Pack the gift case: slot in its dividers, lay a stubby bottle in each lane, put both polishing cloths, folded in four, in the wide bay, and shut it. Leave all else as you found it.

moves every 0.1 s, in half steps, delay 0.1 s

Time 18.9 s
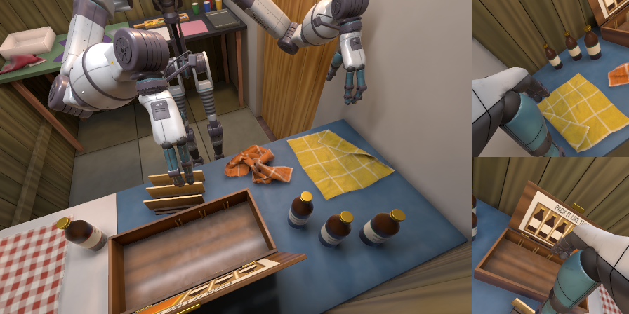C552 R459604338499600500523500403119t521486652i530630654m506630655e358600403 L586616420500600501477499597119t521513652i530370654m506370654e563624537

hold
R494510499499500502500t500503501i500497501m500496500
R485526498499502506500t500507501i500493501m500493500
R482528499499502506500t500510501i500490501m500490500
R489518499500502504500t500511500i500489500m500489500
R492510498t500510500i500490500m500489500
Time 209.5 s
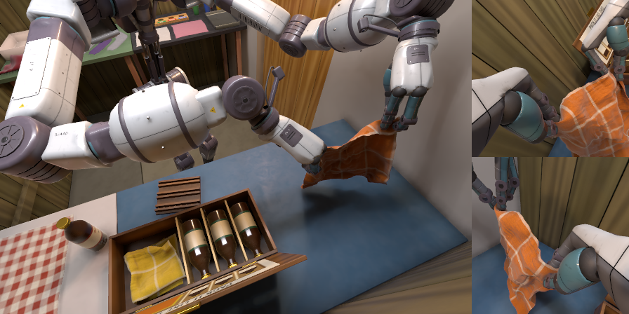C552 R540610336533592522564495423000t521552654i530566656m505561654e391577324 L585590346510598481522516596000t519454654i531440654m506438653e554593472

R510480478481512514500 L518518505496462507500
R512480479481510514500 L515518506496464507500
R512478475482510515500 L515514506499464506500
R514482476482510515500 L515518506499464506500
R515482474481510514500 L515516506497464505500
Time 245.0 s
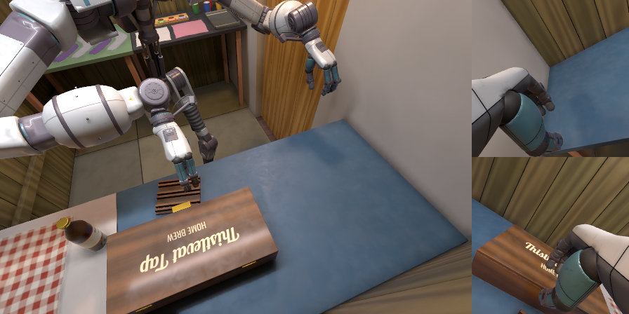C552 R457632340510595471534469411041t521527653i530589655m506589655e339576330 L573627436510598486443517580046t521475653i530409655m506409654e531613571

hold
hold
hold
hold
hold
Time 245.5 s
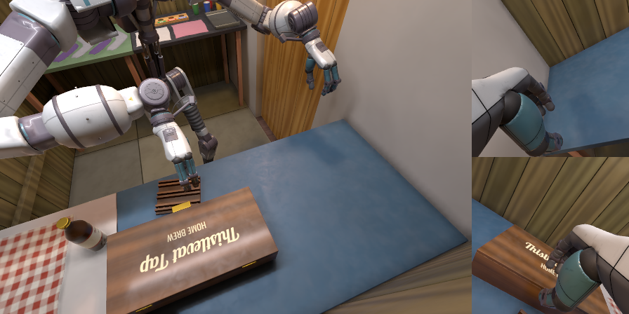C552 R457632340510595471534469411041t521527653i530589655m506589655e339576330 L573627436510598486443517580046t521475653i530409655m506409654e531613571

done
